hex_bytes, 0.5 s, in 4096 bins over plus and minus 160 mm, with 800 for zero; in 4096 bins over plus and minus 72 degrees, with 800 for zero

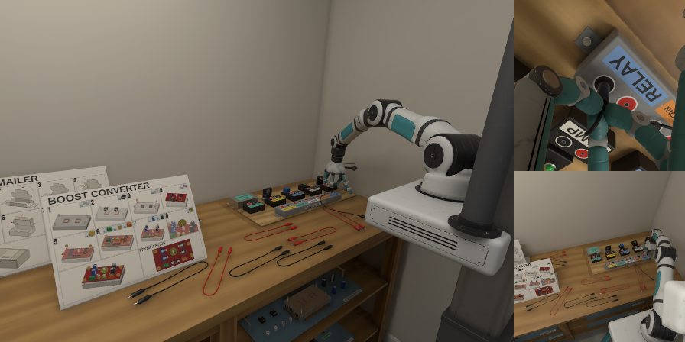R 438 497 1453, 0 100 8, -89 4 -46, 2, tips 0 -9 133, 100 -33 140, 7 9 132, -6 5 132, -98 -32 141. Base. Camera 570, 1 28 96, 100 -4 0

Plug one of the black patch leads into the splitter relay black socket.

81180E87C800800800FF980080080080080080080080080080080080084381B81A800800800
